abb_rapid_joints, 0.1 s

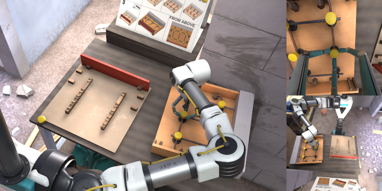R joints 121 59 -122 105 99 -77 -17, 586 -366 77, 0 0 -100, 51 86 0, 30, tips 0 -20 199, 19 11 200, -19 11 199. Torso joints 281. Base. Camera -187 -400 1243, 55 16 -82, 37 -93 6
MoveAbsJ [120.6,59.0,-122.4,105.3,99.2,-76.7,-17.4], vmax, fine, tool0;
g_MoveTo 29.9;
Set_thumb [0.0,-20.4,199.4];
Set_index [18.8,10.8,199.5];
Set_middle [-18.9,11.1,199.4];
Set_torso [281.3];
Set_base [0.0,0.0,0.0];

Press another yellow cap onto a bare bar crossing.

MoveAbsJ [122.9,59.0,-120.8,106.8,100.9,-79.7,-16.0], vmax, fine, tool0;
g_MoveTo 35.1;
Set_thumb [0.0,-24.5,199.4];
Set_index [21.8,12.8,199.5];
Set_middle [-21.8,12.6,199.4];
